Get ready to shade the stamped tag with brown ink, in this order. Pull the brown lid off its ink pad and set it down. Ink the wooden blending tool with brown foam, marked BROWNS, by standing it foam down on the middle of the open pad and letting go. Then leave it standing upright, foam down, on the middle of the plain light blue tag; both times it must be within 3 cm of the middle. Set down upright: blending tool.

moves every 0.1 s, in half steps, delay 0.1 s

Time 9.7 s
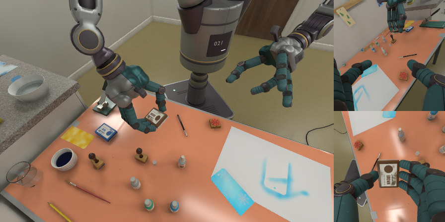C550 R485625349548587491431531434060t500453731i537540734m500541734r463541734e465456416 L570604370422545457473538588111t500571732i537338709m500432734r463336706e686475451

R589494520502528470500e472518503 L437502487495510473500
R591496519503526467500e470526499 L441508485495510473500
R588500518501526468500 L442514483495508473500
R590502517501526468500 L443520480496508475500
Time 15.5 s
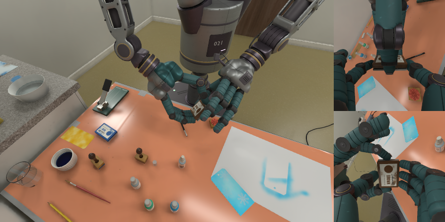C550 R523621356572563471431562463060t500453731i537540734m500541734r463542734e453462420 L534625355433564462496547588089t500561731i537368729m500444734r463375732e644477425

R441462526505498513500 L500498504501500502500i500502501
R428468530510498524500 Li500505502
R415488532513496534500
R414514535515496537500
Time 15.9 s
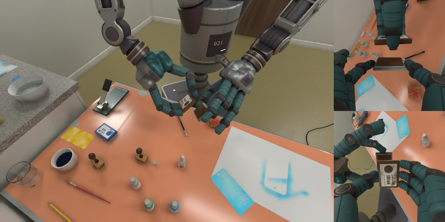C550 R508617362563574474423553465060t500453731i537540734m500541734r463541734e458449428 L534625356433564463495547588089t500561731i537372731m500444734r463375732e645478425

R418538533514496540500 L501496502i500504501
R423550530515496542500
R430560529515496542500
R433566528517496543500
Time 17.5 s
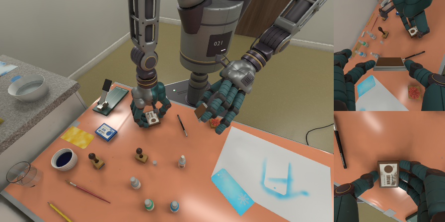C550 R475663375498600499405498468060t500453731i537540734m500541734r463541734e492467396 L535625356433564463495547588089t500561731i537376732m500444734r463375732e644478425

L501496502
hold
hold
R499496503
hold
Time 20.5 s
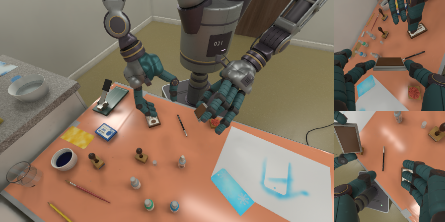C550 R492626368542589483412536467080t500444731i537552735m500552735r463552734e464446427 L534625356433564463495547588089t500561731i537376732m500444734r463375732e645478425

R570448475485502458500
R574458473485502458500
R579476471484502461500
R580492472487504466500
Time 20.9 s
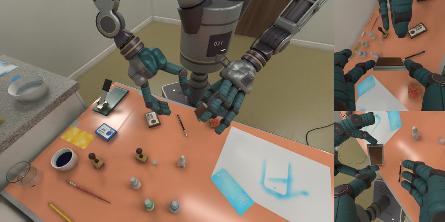C550 R507616363563574476424554465080t500444731i537552735m500552735r463552734e456451428 L535625355433564463495547588089t500561731i537376732m500444734r463375732e645478425

R567508477492504475500
R548518484
R526514493497502495500
R512504501
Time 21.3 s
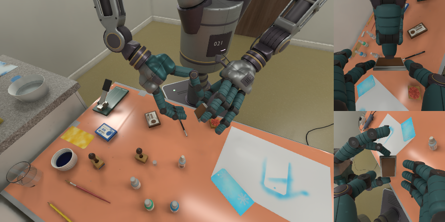C550 R519618358572563472431562463080t500444731i537552735m500552735r463552734e452459423 L534625355433564463495547588089t500561731i537376732m500444734r463375732e645478425

hold
L500496504
hold
hold
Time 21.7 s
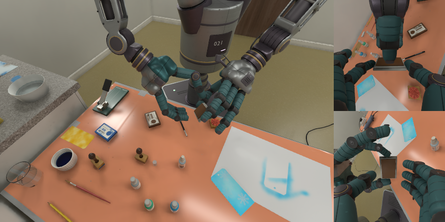C550 R520618358572563471431562463080t500444731i537552735m500552735r463552734e452459423 L534625356433564463495547588089t500561731i537376732m500444734r463375732e644478425

L501496502
R503496501
hold
hold
hold
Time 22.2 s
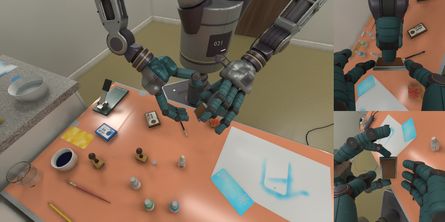C550 R520618357572563471431563463080t500444731i537552735m500552735r463552734e452460423 L534625355433564463495547588089t500561731i537376732m500444734r463375732e645478425

R515508499
R529518496
R543528491
R541528488
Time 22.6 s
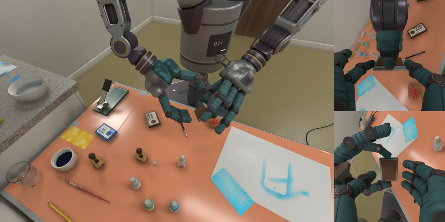C550 R524622356573563471431563463080t500444731i537552735m500552735r463552734e452463420 L534625355433564463495547588089t500561731i537376732m500444734r463375732e644478425

R534522492497500499500
R521512496
R510504502
R504498503
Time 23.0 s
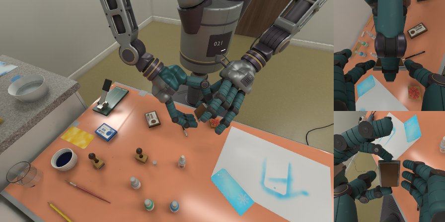C550 R529626354573562471432563462080t500444731i537552735m500552735r463552734e452468417 L534625355433564463495547588089t500561731i537376732m500444734r463375732e644478425

hold
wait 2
Rt500502500i500497500m500497500r500498500
Rt500504500i500495500m500495500r500496500
Ri500495500m500495500r500496500
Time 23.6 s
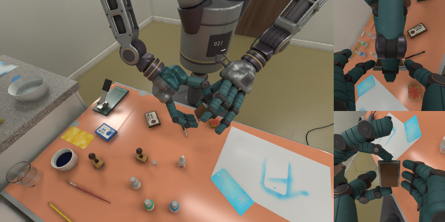C550 R529626354573562471432563462078t500445731i537551735m500551735r463551734e452468417 L535625355433564463495547588089t500561731i537376732m500444734r463375732e645478425

Rt500504500i500495500m500495500r500496500
Rt500504500i500495500m500495500r500496500
Rt500504500i500495500m500495500r500496500
Rt500504500i500495500m500495500r500496500
Rt500504500i500501500m500499500r500496500
Rt500499501i500501500m500501500r500496501
Rt500501500i500498499m500498499r500500501
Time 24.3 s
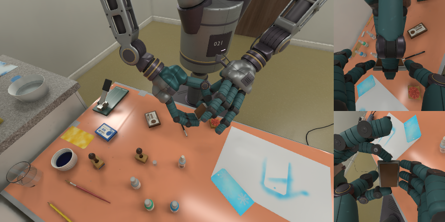C550 R529626354573562471432563462064t500452732i537544735m500544735r463544734e452468417 L535625356433564463495547588089t500561731i537376732m500444734r463375732e645478425

Rt500506499i500495499m500495499r500498499
Rt500511497i500493498m500493498r500495498
Rt500512497i500492499m500492499r500494498
Rr500494499
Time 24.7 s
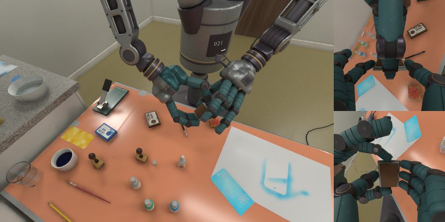C550 R529626354573562471432563462061t500453731i537543734m500543734r463543734e452468417 L535625356433564463495547588089t500561731i537376732m500444734r463375732e645478425

Rt500511498
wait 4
R502494504
hold
hold
hold
Lt500485498m500522496
Lt500501500m500501500
Lm500499500
Lt500501500m500499500
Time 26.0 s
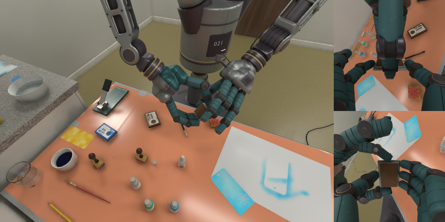C550 R529626354573562471432563462061t500453731i537543735m500543735r463543735e452467417 L535625356433564463495547588093t500563732i537376732m500442734r463375732e645478425

Lt500501500m500499500
Lt500503500m500498500
Lt500518500i500460475m500503500r500461475
Lt500507501i500466480m500518498r500467480
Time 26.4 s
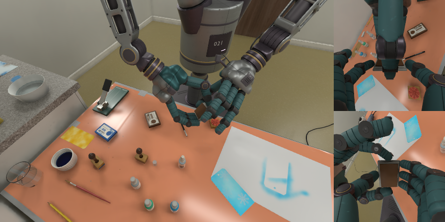C550 R529626355573562471432563462061t500453731i537542735m500542735r463543735e452467417 L534625355433564463495547588099t500568732i537366727m500441734r463365727e644478425

Lt500492500i500484491m500527495r500485491
Lt500479499i500510507m500541490r500508506
Li500510507m500535491r500510507
Lt500484498i500511507m500532492r500511507
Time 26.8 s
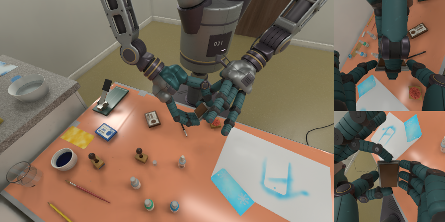C550 R529626355573562471432563462061t500453731i537542735m500542735r463543735e452467417 L534625355433564462495547588090t500569732i537352720m500450733r463351719e645478425

R491486500 L505494511t500490499i500511507m500523495r500511507
R472472507501500502500 L514486515t500496500i500511506m500515498r500511507
R444464509499496507500 L527476522t500501500i500511506m500510499r500511506
R413466506497486517500t500514497i500493498m500492498r500494499 L545468526t500503500i500508504m500507499
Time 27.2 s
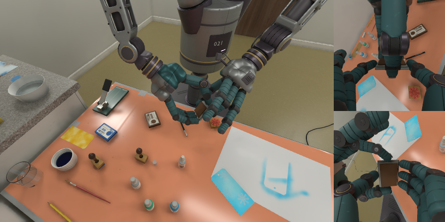C550 R525622356572563472431561461051t500457731i537537734m500537734r463538734e452463420 L537623356433564462495547588092t500570732i537367728m500451734r463366728e646475426

R402478498498478523500t500508499i500496500r500496500 L547454530500496500500t500503500i500507503m500502500
R409488493499474528500t500504500i500496500m500496500 L552452527500490500500t500503500i500502500m500498500r500502500
R438498493499482521500t500495502i500503501m500503501r500502501 L535468520500492500500t500498500i500493496m500502500r500495497e507464523
R474498498t500500502i500498501m500499501r500497501 L514486509500496500500i500486493m500502500r500489494e508492507
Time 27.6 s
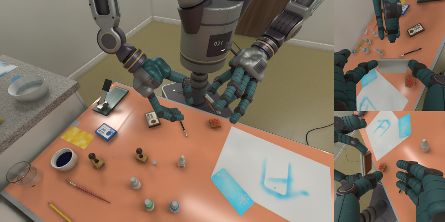C550 R508620356566573480429550451040t500465730i537533733m500533733r463535734e456457422 L545615361435564459491547588095t500574732i537372730m500451734r463371730e649467432

Rm500498501 Li500484491r500485492e507510496
Rt500503501r500495500 Lt500498500i500486492r500486491
Rt500504500i500496500m500496500r500495500 Lt500499500i500488492m500501500r500488492
Rt500504500i500495500m500496500r500495500 Li500491493r500490493
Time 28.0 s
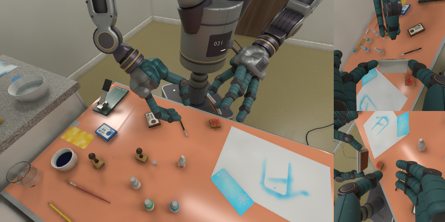C550 R507621355565574481429549450037t500465732i537531734m500531734r463531734e458456421 L546615361435564459490547588094t500573732i537351719m500451734r463352719e649465433

Rt500504500m500496500r500495500 Li500493494r500492494
Rt500504500i500495500m500496500r500495500 Li500494496r500495496
Rt500504500i500496500m500496500r500495500 Li500495497r500496497
Rt500504500i500495500m500496500r500495500 Li500497498r500497498
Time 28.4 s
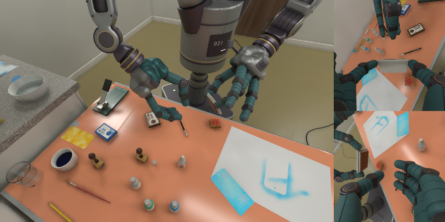C550 R507621355564574481429549450028t500470731i537525734m500526734r463525735e458456421 L546615361435564459491547588095t500573732i537342712m500451734r463343713e650465433

Rt500504500i500495500m500496500r500495500 Lr500497498
Rt500504500i500495500m500496500r500495500 Li500498498
Rt500504500i500495500m500496500r500495500 Lr500499499
Rt500504500i500495500m500496500r500495500 Lr500498498
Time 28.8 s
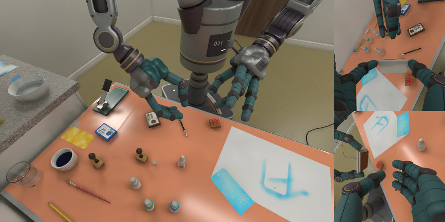C550 R507621355564574481429549450018t500475731i537519734m500522734r463519735e458456421 L546615361435564459491547588095t500573732i537340711m500451734r463340711e650465433

Rt500504500i500495500m500496500r500495500 Lr500499498
Rt500504500i500495500m500496500r500495500 Lr500500499
Rt500504500i500495500m500496500r500495500
Rt500504500i500495500m500496500r500495500
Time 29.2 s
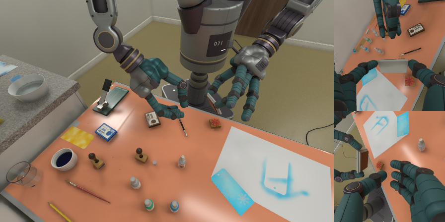C550 R507621355564574481429549450009t500479731i537513735m500517734r463513735e458456421 L546615361435564459491547588095t500573732i537340710m500451734r463340710e650465433

Rt500504500i500496500m500496500r500496500 Lr500499500
Rt500504500i500497500m500496500
Rt500504500m500495500 Lt500497500m500504500
Rt500504500m500496500 Lt500494499i500505504m500510498r500506505
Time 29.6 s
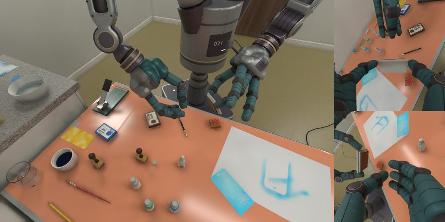C550 R507621355564574481429549450000t500484731i537509735m500512734r463509735e458456421 L546615361435564459491547588094t500573732i537340710m500451734r463339709e650465433

Rt500504500m500497500 Lt500489499i500510508m500515497r500510508
Rt500501500i500499500m500499500r500499500 Lt500488499i500510508m500517496r500510508
Rt500503499i500498499m500497499r500498499 Lt500488500i500510507m500518497r500510507
Rt500502499m500497499 Li500511507r500511507
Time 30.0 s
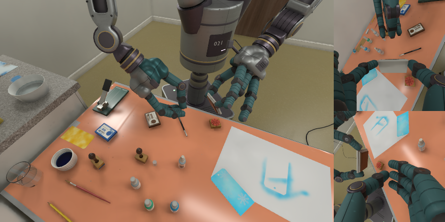C550 R507621355564574481429549450000t500485732i537508734m500511735r463508734e458456421 L546615361435564459491547588091t500572732i537351719m500452734r463350718e650465433

Li500511507r500511507
Li500511507m500517496r500511507
Li500511506r500511506
Rm500498499 Li500510505r500510506
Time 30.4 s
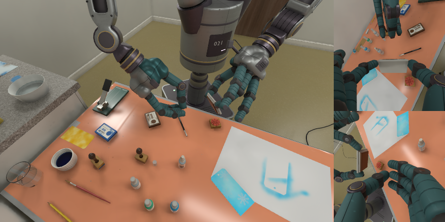C550 R507621355564574481429549450000t500486732i537507734m500511735r463508734e458456421 L546615361435564459491547588091t500572732i537365727m500453735r463364727e650465433

R505494502501498497500t500494500i500508501m500505500r500508501 L499498503497500504500i500508504r500508504
R511490503501496493500t500480501i500527502m500523501r500526502 L499498503496502509500i500507503r500507503
R514488502502494490500t500463501i500533501m500533501r500533501 L499502503493502517500
R514490502503492487500t500467500i500535500m500525500r500535500 L501502502490504521500i500503501r500503501
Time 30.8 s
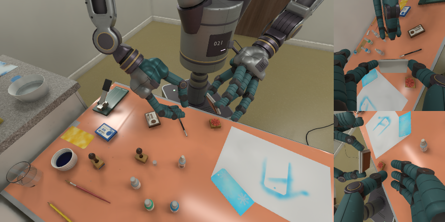C550 R508620356568572483432552449034t500468733i537530735m500530736r463529735e457457420 L545615361432559458489549587091t500572732i537374732m500453734r463374732e653469432

R514488502504488482500t500477499m500522499 L500502504490504525500
R514490502505488479500 L499500503489504526500
R514490502505488479500 L498502505490504528500e563592490
R519492502503488480500 L496502506490504528500
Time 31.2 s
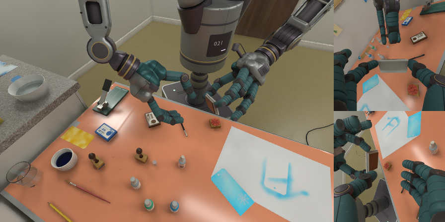C550 R511618356576565490441561446076t500446732i537551735m500551735r463551735e456462417 L545616361423547456484552584091t500572732i537375732m500453734r463375732e661479431

R520492503502486479500 L500502504490504528500
R520492503504488478500 L499502503489504526500
R517494503505488479500 L499504503489504526500
R519494502505488479500 L497502504490504528500
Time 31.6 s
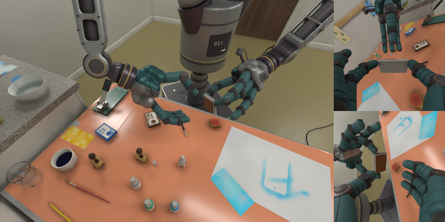C550 R515616356585552501457571444079t500445732i537552735m500552735r463552735e454474411 L544616361414527456476555580091t500572732i537375732m500453734r463375732e672500429

R521496502505488479500 L497502504490504528500
R520498503505488479500 L497504504489504526500
R520498503503490480500 L497504504489504526500
R519500502503490483500 L497502504490504523500
